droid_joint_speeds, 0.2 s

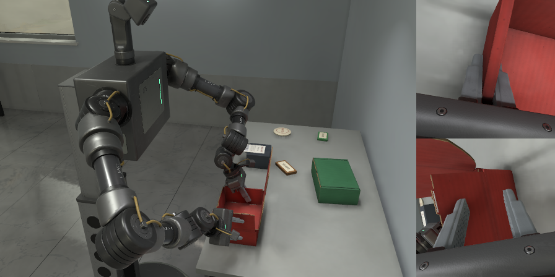R joints 58 56 -109 118 6 -22 -54, 461 -172 116, 51 64 -58, -1 -67 -74, 42. L joints 62 18 -104 106 -72 -60 -6, 461 117 34, 49 0 -87, 0 -100 0, 9. Torso joints 841. Base. Camera 566 -1096 935, -19 87 -46, 98 21 -2

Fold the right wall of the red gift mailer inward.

[-0.06, -0.24, 0.06, 0.00, 0.00, -0.24, 0.02, 0.57, 0.00, 0.00, 0.00, 0.01, -0.03, -0.01, 0.03, 1.00, 0.000, 0.000, 0.000, 0.00]
